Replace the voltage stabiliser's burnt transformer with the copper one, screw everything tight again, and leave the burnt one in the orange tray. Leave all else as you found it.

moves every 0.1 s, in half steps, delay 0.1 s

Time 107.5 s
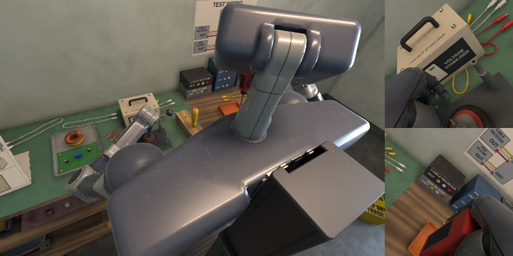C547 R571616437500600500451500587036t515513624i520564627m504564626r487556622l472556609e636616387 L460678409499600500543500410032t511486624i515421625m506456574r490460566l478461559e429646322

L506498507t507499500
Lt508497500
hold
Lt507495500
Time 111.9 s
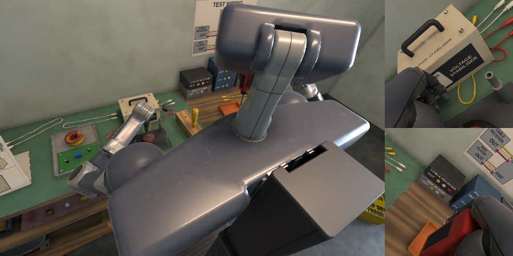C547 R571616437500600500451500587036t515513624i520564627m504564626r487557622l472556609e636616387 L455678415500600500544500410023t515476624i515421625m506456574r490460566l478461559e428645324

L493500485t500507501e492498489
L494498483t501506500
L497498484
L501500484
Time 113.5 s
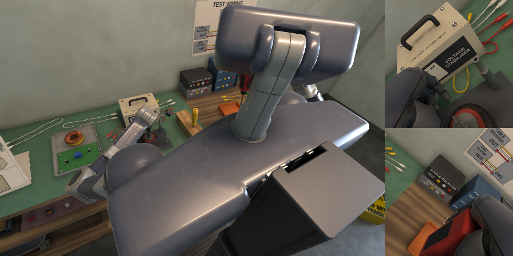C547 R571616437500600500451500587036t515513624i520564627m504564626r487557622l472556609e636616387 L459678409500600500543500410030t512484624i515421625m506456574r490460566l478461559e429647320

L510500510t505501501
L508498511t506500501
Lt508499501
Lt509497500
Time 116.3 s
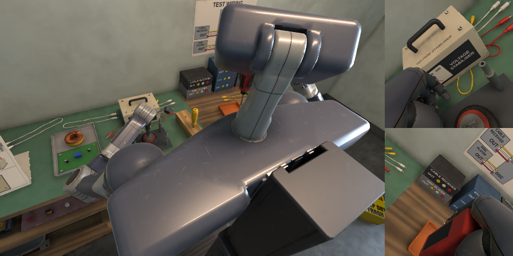C547 R571616437500600500451500587036t516513624i520564627m504564627r487556622l472556609e636616387 L459675408500600500543500410030t515484624i515421625m506456574r490460566l478461559e428646321

L506518501
L509506504
L507500507
L504498509
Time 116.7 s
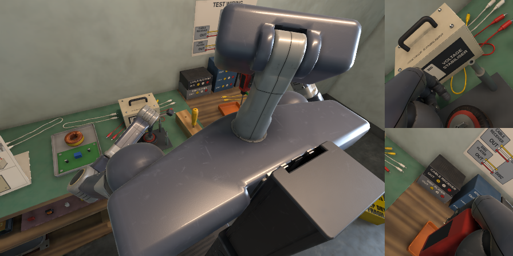C547 R571616437500600500451500587036t516513624i520564627m504564627r487556622l472556609e636616387 L461678409500600500543500410030t515484624i515421625m506456574r490460566l478461559e429647321

L500498510
L498498511
L496498509t501498500e496490511
L496498509t502495500
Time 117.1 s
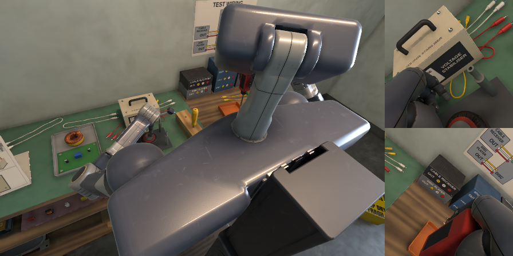C547 R571616437500600500451500587036t516513624i520564627m504564627r487556622l472556609e636616387 L461678412500600500543499410036t513489624i515421625m506456574r490460566l478461559e430647324

L494498511
L490498510t503491500
L487498509t503489499
L486498509t502487499
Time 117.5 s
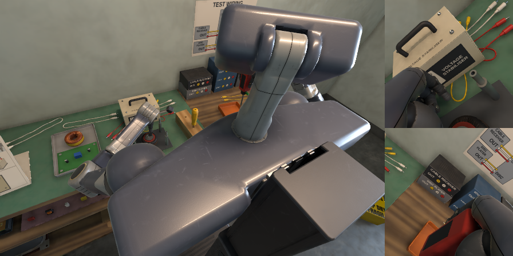C547 R571616437500600500451500587036t516513624i520564627m504564627r487556622l472556609e636616387 L460678414501600499543499410038t516492625i515421625m506456574r490460566l478461559e429645325

L485498507t500486499
L482498502t498488499
L481498498t497493499
L483496495t496496500
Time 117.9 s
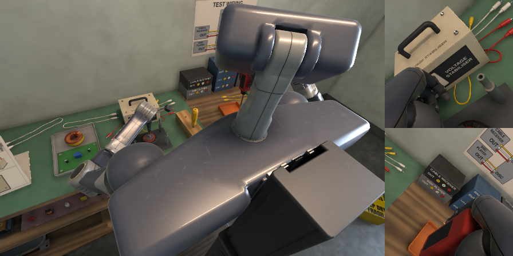C547 R571617438500600500451500587036t516513624i520564627m504564627r487556622l472556609e636616387 L457678415501600500544500410024t519478624i515421625m506456574r490460566l478461559e429645325

L484498491t495500500
L487498488t496503501
L493500485t499506501
L494500483t501506501
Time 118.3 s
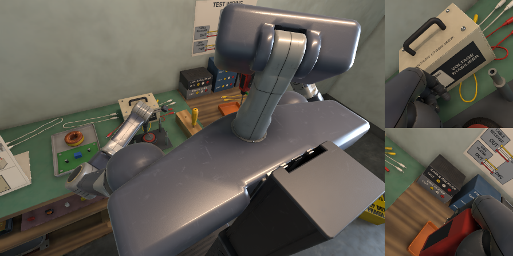C547 R571616437500600500451500587036t516513624i520564627m504564627r487556622l472556609e636616387 L454678414500600500543500410026t514479624i515421625m506456574r490460566l478461559e428645322

L496498482t501505500
L501498484
L503500485
L505500487
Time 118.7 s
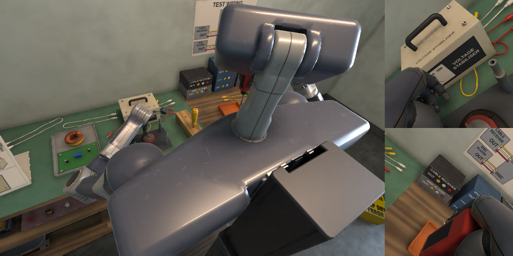C547 R571616437500600500451500587036t516513624i520564627m504564627r487556622l472556609e636616387 L454678410500600500544500410031t515484624i515421625m506456574r490460566l478461559e428647319

L507498486
L508498488e496498499
L508500490
L511498492
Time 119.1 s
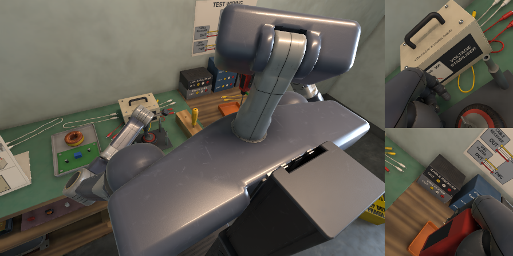C547 R571617437500600500451500587036t516513624i520564627m504564627r487556622l472556609e636616387 L456678408500600500543500410031t515484624i515421625m506456574r490460566l478461559e427647319

Rt504536490m501487494r499501501 L511498494
L511500496
Rt501536491m500487495r501498499 L512500500
L513498502
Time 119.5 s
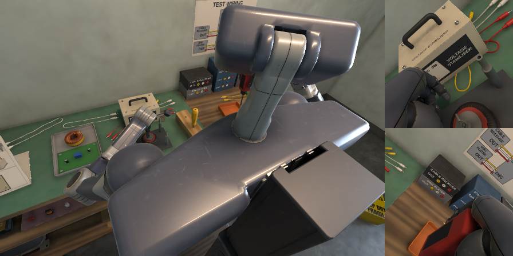C547 R571616437500600500451500587036t516513624i520564627m505564626r486557623l472556609e636616387 L458678408500600500543500410031t514484624i515421625m506456574r490460566l478461559e428647319

L513498504
Rt504536490m501487494r499501500 L511498506t503500500
L510498510t505500500
L508498511
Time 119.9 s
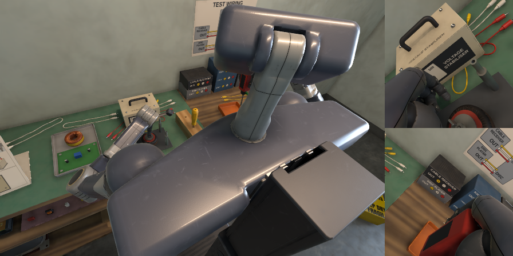C547 R571616437500600500451500587036t516513624i520564627m504564626r487556622l472556609e636616387 L460678410500600500543500410032t511486624i515421625m506456574r490460566l478461559e429647322

Rt502536491r501498500 L506498507t507499501
Lt508498501
Lt508496501
Rt504536490r499501500 Lt507495500
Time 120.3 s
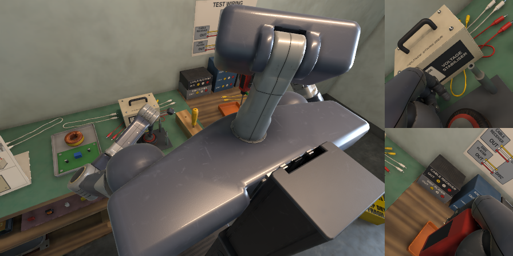C547 R571616437500600500451500587036t516513624i520564627m504564626r487556622l472556609e636616387 L461678410500600500543500410035t514489625i515421625m506456574r490460566l478461559e429647323

Lt506494500
Lt505494499
Rt501536491m501488495r501499499 Lt504493499
hold
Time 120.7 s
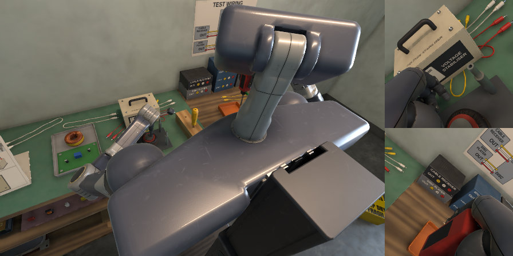C547 R571616437500600500451500587036t516513624i520564627m504564626r486556622l472556609e636616387 L461678411500600500543500410033t517487625i515421625m506456574r490460566l478461559e429647323

Lt502494500
Rt504536490m501487494r499501501 Lt501494500
hold
L499494494t500495500
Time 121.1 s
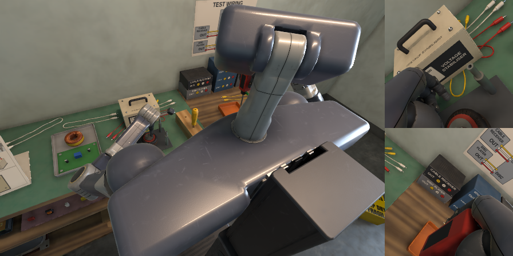C547 R571616437500600500451500587036t516513624i520564627m505564626r486557622l472556609e636616387 L461678411500600500543500410031t517485625i515421625m506456574r490460566l478461559e429647323

Rt501536491m500488495r501498499 L496486489
L489476488t499496499
L482470489
Rt504536490m501487494r500501501 L473478489t498502500
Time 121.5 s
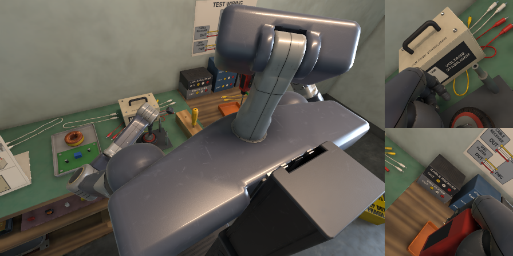C547 R571616438500600500451500587036t515513624i520564627m504564627r487556622l472556609e636616387 L460674409500600500543500410026t517480624i515421625m506456574r490460566l478461559e429646322

L469490488t498504500e486490482
L480496490t498504500
hold
hold
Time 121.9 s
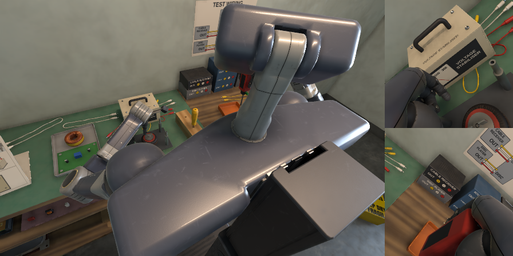C547 R571616437500600500451500587036t516513624i520564627m504564626r487557623l472556609e636616387 L455672407500600500543500410030t515484624i515421625m506456574r490460566l478461559e426645319

L500500498
L500500498
L513506502
L527516505
L523524503
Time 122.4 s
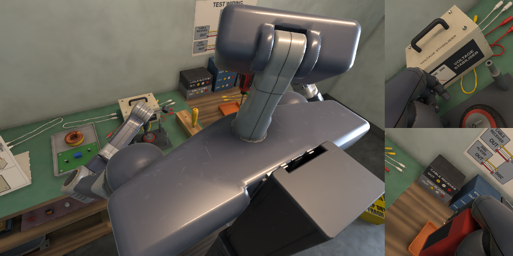C547 R571616437500600500451500587036t516513624i520564627m504564626r487557623l472556609e636616387 L458674408500600500543500410031t515484624i515421625m506456574r490460566l478461559e427646321

L510526500
L506518501
L507506505
Rt503536491m500488495r500499499 L507500507
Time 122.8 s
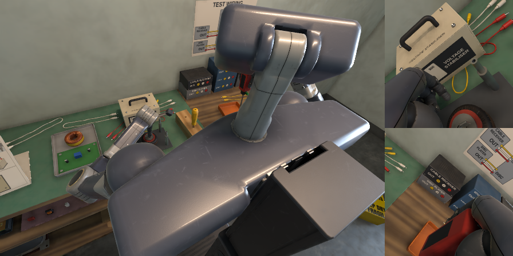C547 R571616437500600500451500587036t516513624i520564627m504564626r487557623l472556609e636616387 L460678409500600500543500410031t515484624i515421625m506456574r490460566l478461559e429647321

L504498509
L502498510
L500498510
L496498511t502497501
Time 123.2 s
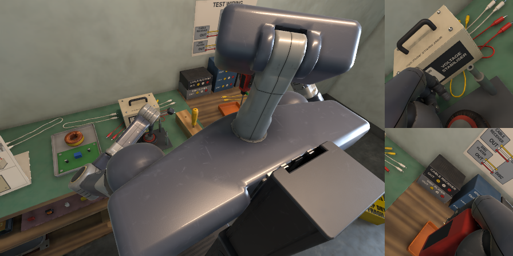C547 R571616437500600500451500587036t516513624i520564627m503564626r487556622l472556609e636616387 L461678412500600500543500410035t513489624i515421625m506456574r490460566l478461559e430647324

L494498509
L492498510t503494500
L491498508
L491498506t499498500
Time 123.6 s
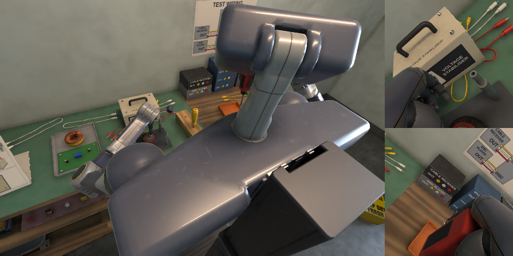C547 R571617438500600500451500587036t516513624i520564627m503564626r487556622l472556609e636616387 L460678414500600500544500410030t516484624i515421625m506456574r490460566l478461559e430646325

L491498504t499501500
L488498502
L486500501e492492500
L485500497
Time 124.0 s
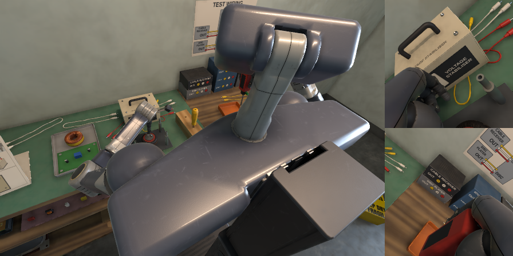C547 R571616437500600500451500587036t516513624i520564627m503564626r487556622l472556609e636616387 L458678415500600500544500410031t516484625i515421625m506456574r490460566l478461559e429645325

L487498495
L486498493
L487498488
L491498486
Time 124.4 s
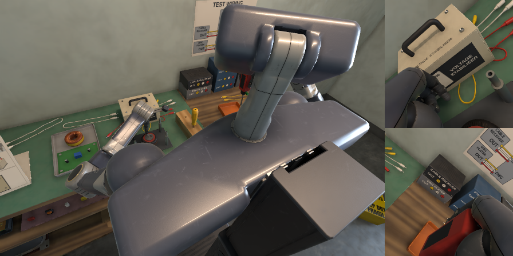C547 R571616437500600500451500587036t516513624i520564627m503564626r487556622l472556609e636616387 L454678414500600500543500410031t516485624i515421625m506456574r490460566l478461559e428645323

L493498485
L497500484
L501500484
L503498483
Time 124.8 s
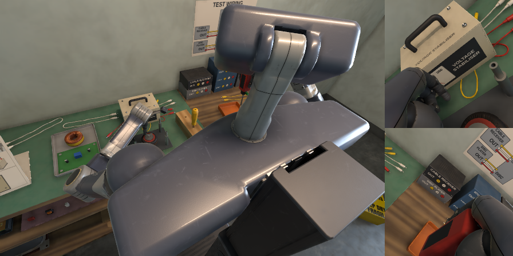C547 R571616437500600500451500587036t516513624i520564627m503564626r487556622l472556609e636616387 L454678412500600500543500410031t516485624i515421625m506456574r490460566l478461559e427646321

L503498485
L507500486
L510500488
Rt502536490m501487494r500501500 L510500490
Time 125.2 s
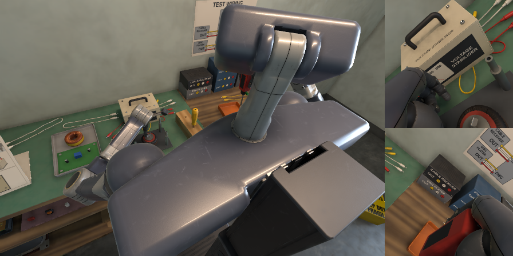C547 R571616437500600500451500587036t516513624i520564627m503564626r487556622l472556609e636616387 L455678409500600500543500410031t516485624i515421625m506456574r490460566l478461559e428647319

L511498492
L511498494
L511500496
L512500500
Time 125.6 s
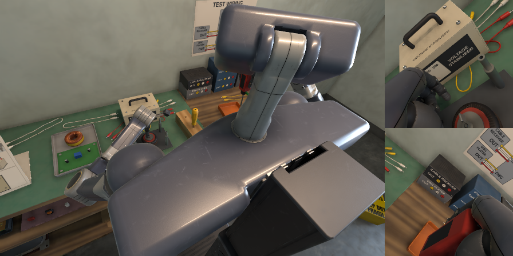C547 R571616437500600500451500587036t516513624i520564627m503564626r487557622l472556609e636616387 L458678408500600500544500410031t515484624i515421625m506456574r490460566l478461559e429648319

L513498502
L511498504
L507498507
L506498507
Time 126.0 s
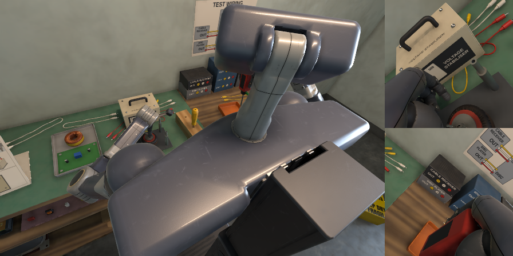C547 R571616437500600500451500587036t516513624i520564627m503564626r487557622l472556609e636616387 L460678409500600500543500410031t515485624i515421625m506456574r490460566l478461559e429648321

L504500507
L503500505
hold
hold
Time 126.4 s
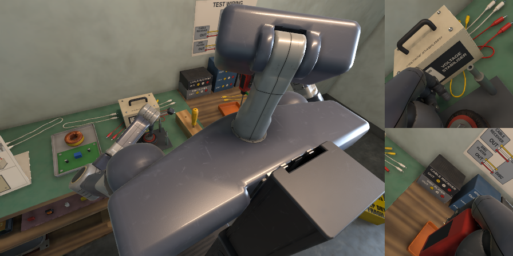C547 R571616437500600500451500587036t516513624i520564627m503564626r487557622l472556609e636616387 L461678411500600500543500410031t515485624i515421625m506456574r490460566l478461559e430647323

L497498496
hold
hold
hold
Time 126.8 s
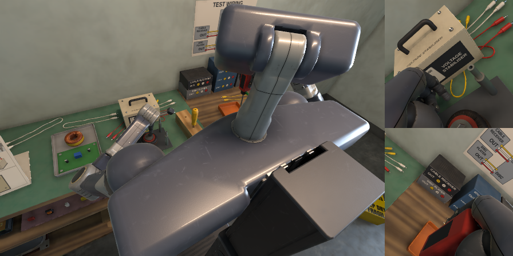C547 R571616437500600500451500587036t516513624i520564627m503564626r487557622l472556609e636616387 L461678411500600500543500410031t515485624i515421625m506456574r490460566l478461559e430647323

L500494492t499495500i500505500e494492499
L497486486
L489476486t500499500i501501500
L482470489t501489498i502511498m500500499r500500499l501500499
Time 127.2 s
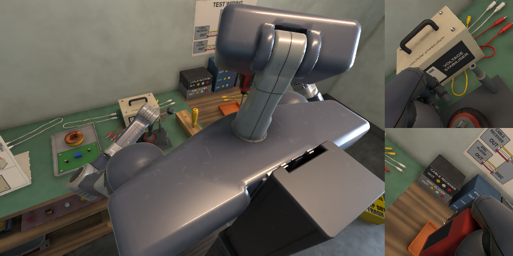C547 R571616437500600500451500587036t516513624i520564627m503564626r487557622l472556609e636616387 L460676409500600500543500410025t515481624i515425625m506456574r490460566l478461559e429646322

L473478489t500499500i500502500m500500501r500499500l501500500
L471490487t500492499i500509499m500500499r500500499l500500499
L480498492t500504501i499496501m500500501r500500501l500500501
L493500495
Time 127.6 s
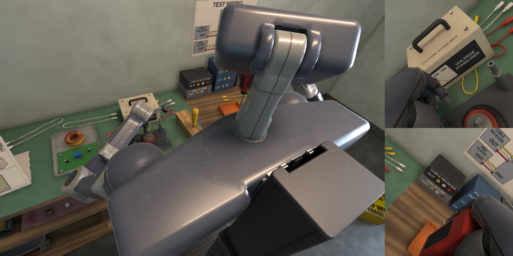C547 R571616437500600500451500587036t516513624i520564627m503564626r487557622l472556609e636616387 L455672408500600500543500410016t515475624i515432625m506456573r490460565l479461559e427645319

hold
hold
L505500493500488502500t500494500i500505500
L507500486500478502500
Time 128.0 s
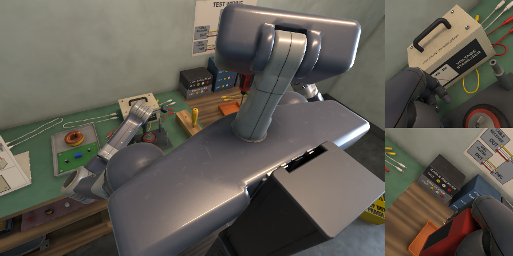C547 R571616437500600500451500587036t516513624i520564627m503564626r487557622l472556609e636616387 L455672407500600500547500412021t515478625i515428626m506456574r490460566l479461560e427646320

L511502484500472500500t500494500i500506500
L511502484500466500500t500495499i500505499l500500499e515506522
L513502483500464500500t501486496i502514496m500500497r500500497l500500498e515504525
L513502483500466500500t499500500i500501500m499500500r500500499l501500500
